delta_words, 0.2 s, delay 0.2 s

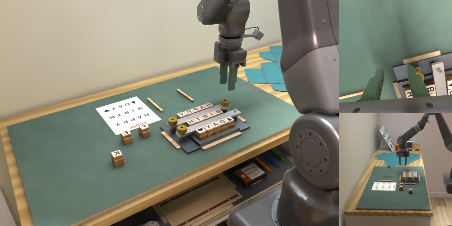R 166 430 866, 0 100 0, 35 0 -94, 40. Base. Camera 528, -2 52 85, 100 3 0

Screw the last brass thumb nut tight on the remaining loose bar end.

R right 16 up 1 away 62 ccw 39 B500500500
